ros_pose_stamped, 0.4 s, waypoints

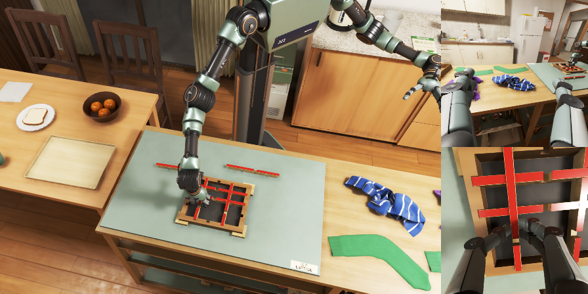R 372 -622 41, -8 17 -98, 73 68 6, 5, tips 0 -11 144, 12 11 146, -12 12 146. L 590 346 283, 52 -85 -11, -85 -52 1, 126, tips 0 75 145, 12 -74 147, -12 -74 147. Base. Camera 981 -907 1290, -51 32 -80, 53 85 0
right_pose: {position: {x: 0.3718, y: -0.6220, z: 0.0410}, orientation: {x: -0.396, y: -0.913, z: -0.063, w: 0.070}}
right_gripper: {position: 0.0055}
right_thumb: {thumb_x: 0.0000, thumb_y: -0.0111, thumb_z: 0.1444}
right_index: {index_x: 0.0115, index_y: 0.0112, index_z: 0.1464}
right_middle: {middle_x: -0.0115, middle_y: 0.0118, middle_z: 0.1457}
left_pose: {position: {x: 0.5904, y: 0.3460, z: 0.2827}, orientation: {x: 0.651, y: -0.362, z: 0.580, w: 0.329}}
left_gripper: {position: 0.1261}
left_thumb: {thumb_x: 0.0000, thumb_y: 0.0751, thumb_z: 0.1454}
left_index: {index_x: 0.0115, index_y: -0.0741, index_z: 0.1465}
left_middle: {middle_x: -0.0115, middle_y: -0.0741, middle_z: 0.1465}
base: {forward: 0.0000, left: 0.0000, turn_left: 0.000}

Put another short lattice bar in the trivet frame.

right_pose: {position: {x: 0.3712, y: -0.6216, z: 0.0361}, orientation: {x: -0.396, y: -0.914, z: -0.061, w: 0.068}}
right_gripper: {position: 0.0090}
right_thumb: {thumb_x: 0.0000, thumb_y: -0.0137, thumb_z: 0.1448}
right_index: {index_x: 0.0115, index_y: 0.0134, index_z: 0.1466}
right_middle: {middle_x: -0.0115, middle_y: 0.0141, middle_z: 0.1459}
left_pose: {position: {x: 0.5903, y: 0.3461, z: 0.2828}, orientation: {x: 0.651, y: -0.363, z: 0.580, w: 0.328}}
base: {forward: -0.0002, left: 0.0000, turn_left: 0.000}
